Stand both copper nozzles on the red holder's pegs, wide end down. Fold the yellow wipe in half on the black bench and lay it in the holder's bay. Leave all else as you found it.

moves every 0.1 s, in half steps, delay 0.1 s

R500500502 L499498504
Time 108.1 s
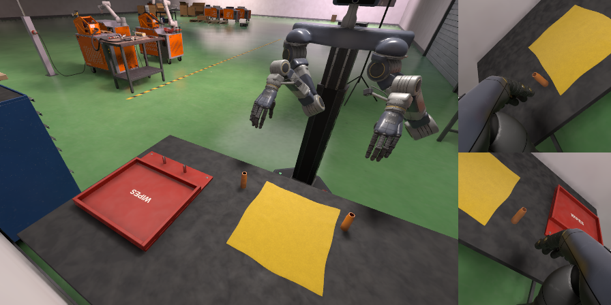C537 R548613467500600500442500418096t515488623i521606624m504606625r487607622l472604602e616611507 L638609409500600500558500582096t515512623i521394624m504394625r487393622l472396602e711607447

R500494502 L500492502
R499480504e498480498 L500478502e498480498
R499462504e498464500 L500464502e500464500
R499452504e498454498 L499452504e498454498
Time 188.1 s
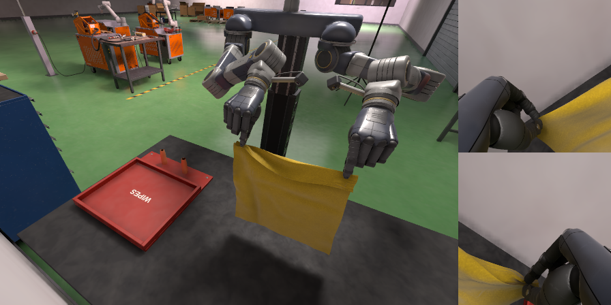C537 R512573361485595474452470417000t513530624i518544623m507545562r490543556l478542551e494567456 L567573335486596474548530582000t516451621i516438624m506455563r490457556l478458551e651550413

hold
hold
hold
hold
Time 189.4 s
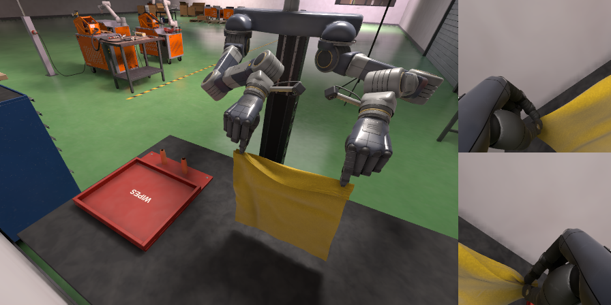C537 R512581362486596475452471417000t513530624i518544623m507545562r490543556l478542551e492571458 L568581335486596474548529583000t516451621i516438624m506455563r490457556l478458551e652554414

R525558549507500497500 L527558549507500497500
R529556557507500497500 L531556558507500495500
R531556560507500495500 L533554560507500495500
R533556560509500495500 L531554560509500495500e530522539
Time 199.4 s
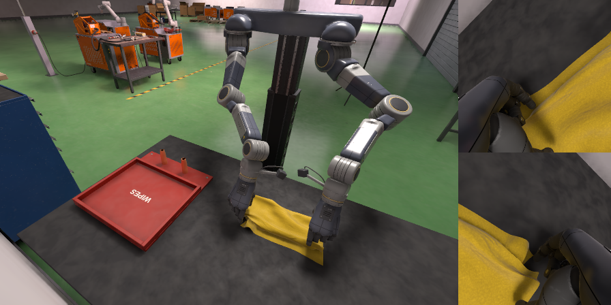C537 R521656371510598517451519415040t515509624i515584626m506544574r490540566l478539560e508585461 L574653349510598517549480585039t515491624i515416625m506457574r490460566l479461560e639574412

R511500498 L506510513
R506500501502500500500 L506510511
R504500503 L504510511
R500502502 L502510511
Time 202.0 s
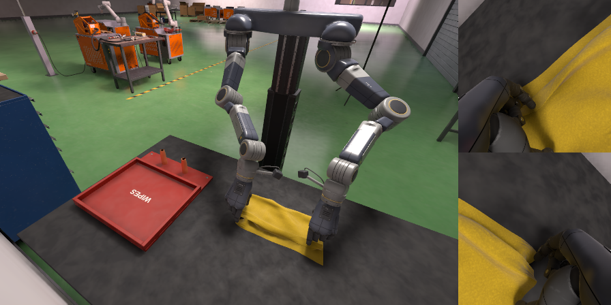C537 R519657374509598518451520415041t515509624i514585626m506544574r490540566l478539560e506587463 L576657352509598516549481585040t515491624i515415626m506457574r490460566l479461560e641577415

R521480509i501499500e493498503 L501504504
R530496513500500498500
R522510514 Li501501500
R512518512
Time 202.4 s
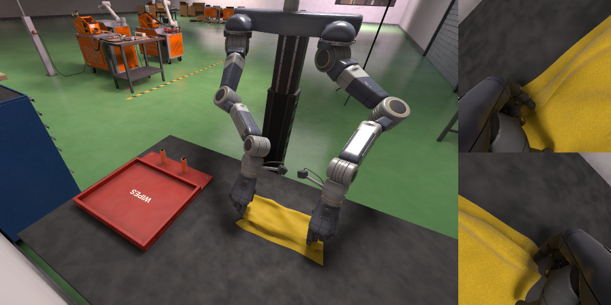C537 R523654376510598518451520415040t515509624i515584626m506544574r490540566l478539560e504588464 L576657352510598517548480585040t515491624i515416626m506457574r490460566l479461560e641577414

R505518509
R501514506
Li500501500
L500506500
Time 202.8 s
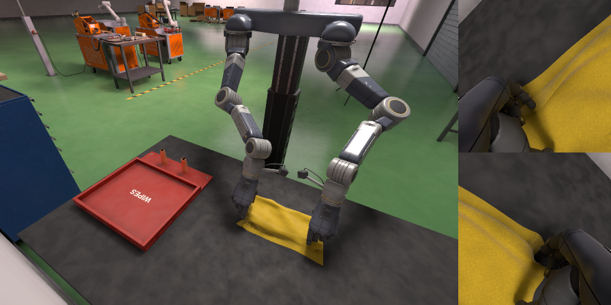C537 R524657376510598517451520415040t515509624i515584626m506544574r490540566l478539560e505589464 L576657352510598517548480585040t515491624i515415625m506457574r490460566l479461560e641577414

R494504497 L493506491
R489504490 L490506484
R488504486i500502500 L489506480
R488502486i500505499 L487504480i499493500
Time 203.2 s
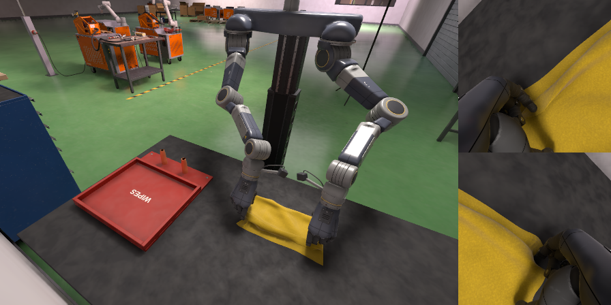C537 R523657375510598517451520415038t515509624i515579626m506544574r490540566l478539560e506588463 L575657350510598518548480585036t515491624i516423625m506457574r490460566l479461560e638577413

R486502486i500508500 L487504478i499490500
R488502488i500508500 L489504482i499488500
R493502495i499509500 L493504491i499486500
R496502499i499509500 Li499485500
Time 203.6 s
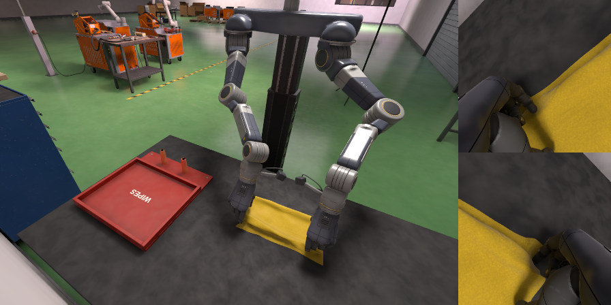C537 R521657372510598518451520415038t515509624i516580625m506544574r490540566l478539560e509584460 L572657346510598518548479585036t515491624i515423624m506457574r490460566l479461560e634577411

Ri499510500 Li499485500
Ri499510500 Li499485500
Ri500510500 Li499484500
Ri500510499 Li500484500
Ri500510499 Li500484500
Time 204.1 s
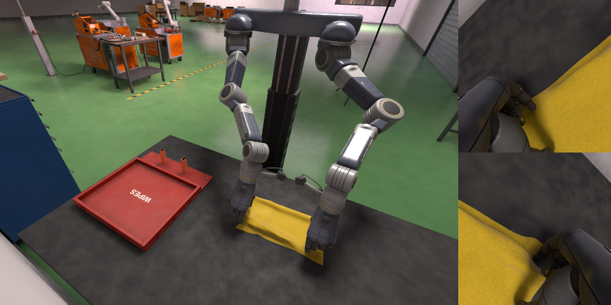C537 R521657372510598517451520415039t515509624i515583625m506544574r490540566l478539560e510583460 L572657346510598517548480585038t515491624i515419625m506457574r490460566l479461560e633577411

Ri500510499
Li500485499
Li500485499
hold
R496502501i500507500
R499490504500500500500 Li500485498
R503482507
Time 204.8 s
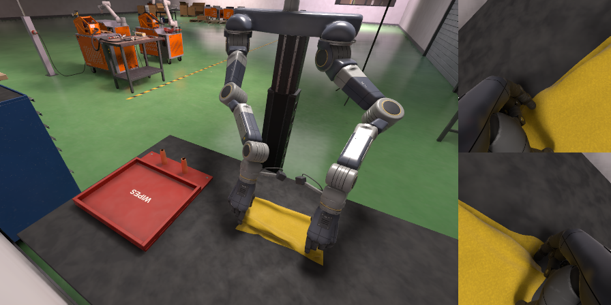C537 R521657372510598517451520415041t515509624i515586625m506544574r490540566l478539560e510583460 L572657345510598517548480585040t515491624i515416626m506457574r490460566l479461560e633577411

R510486512i500498501
R514498516500500500500i500494501
R512506516i500493500
R510512516
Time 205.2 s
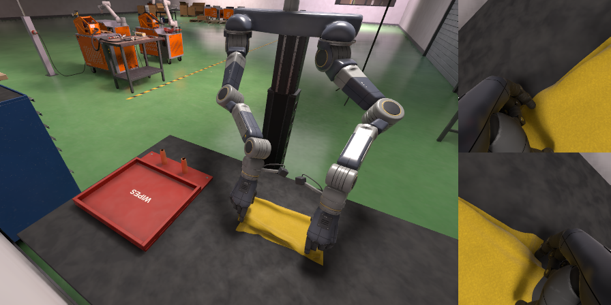C537 R523655374510598517451520415043t515509624i515589626m506544574r490540566l478539560e507586462 L572657345510598517548480585040t515491624i515415625m506457574r490460566l479461560e634577411

R506514513
R504512511 Li500487499
R503508507 Li500488499
R499508504
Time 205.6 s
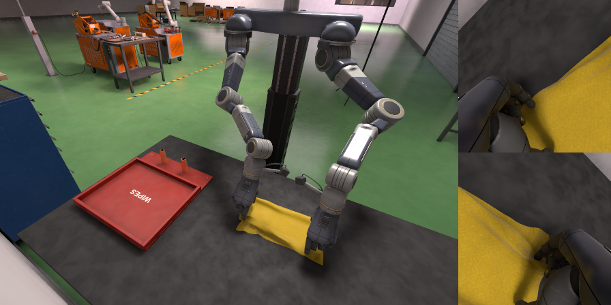C537 R525657376510598516451519415041t515509624i515586625m506544574r490540566l478539560e506589464 L572657345510598517548480585040t515491624i515414625m506457574r490460566l479461560e634577411

R495508495i501497501 Li500489499
R488508484 Li500490499
R485508479i501499501
R485506477i500504501
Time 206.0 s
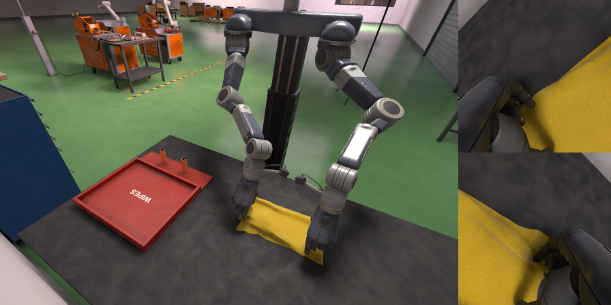C537 R524657375510598516451519415038t515509624i515579625m506544574r490540566l478539560e507587463 L572657345510598517548480585041t515491624i515414625m506457574r490460566l479461560e633577411

R485506477i500508500 Li500491499
R485506479i500512500
R489506490i499513500 Li500492499
Ri499515500
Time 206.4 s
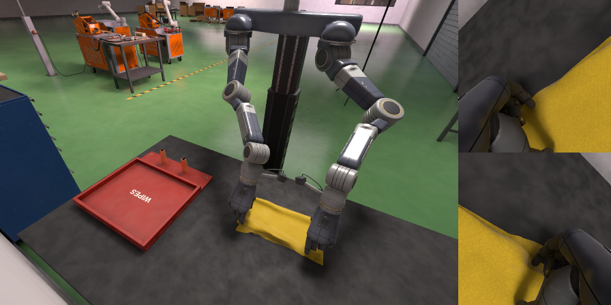C537 R521657369510598517451519415036t515509624i516576625m506544574r490540566l478539560e514579458 L572657345510598517548480585041t515491624i515414625m506457574r490460566l479461560e633577411

Ri499515500
Ri499516500 Li500493500
hold
Ri500514499
